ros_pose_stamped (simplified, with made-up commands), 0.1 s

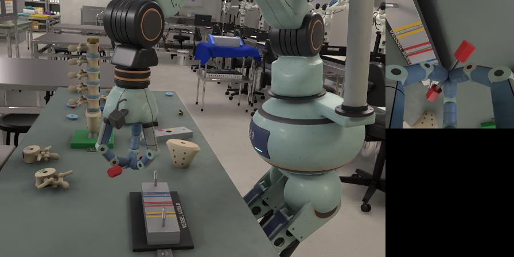R 446 374 96, 1 0 -100, 68 -73 1, 3, tips 0 -12 133, 7 5 133, -7 4 133. Base. Camera 482 1003 378, -22 -93 -31, -98 20 8
pose: {position: {x: 0.4463, y: 0.3735, z: 0.0963}, orientation: {x: 0.930, y: 0.368, z: 0.002, w: 0.003}}
gripper: {position: 0.0030}
thumb: {thumb_x: 0.0000, thumb_y: -0.0119, thumb_z: 0.1328}
index: {index_x: 0.0067, index_y: 0.0048, index_z: 0.1326}
middle: {middle_x: -0.0070, middle_y: 0.0045, middle_z: 0.1327}
base: {forward: 0.0000, left: 0.0000, turn_left: 0.000}

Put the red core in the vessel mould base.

pose: {position: {x: 0.4302, y: 0.3846, z: 0.0971}, orientation: {x: 0.972, y: 0.234, z: 0.000, w: -0.001}}
gripper: {position: 0.0000}
thumb: {thumb_x: 0.0000, thumb_y: -0.0086, thumb_z: 0.1302}
index: {index_x: 0.0029, index_y: 0.0022, index_z: 0.1293}
middle: {middle_x: -0.0029, middle_y: 0.0021, middle_z: 0.1293}
base: {forward: -0.0001, left: -0.0001, turn_left: 0.000}
